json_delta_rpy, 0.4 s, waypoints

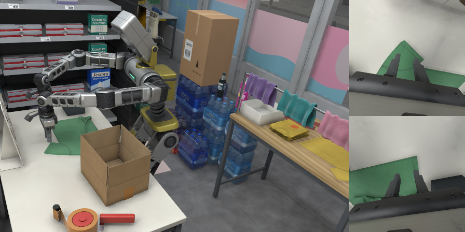R 524 -127 78, -18 -1 -98, 9 -100 0, 33. L 571 120 78, 0 0 -100, 9 -100 0, 33. Base. Camera 699 1537 956, -44 -77 -46, -89 44 12

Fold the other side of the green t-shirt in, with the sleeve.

{"right": {"position": {"x": 2.3, "y": -5.2, "z": -60.6}, "rotation": {"roll": -0.3, "pitch": 2.2, "yaw": -0.2}}, "left": {"position": {"x": 0.8, "y": -1.2, "z": -60.3}, "rotation": {"roll": -0.3, "pitch": 2.8, "yaw": 0.1}}}
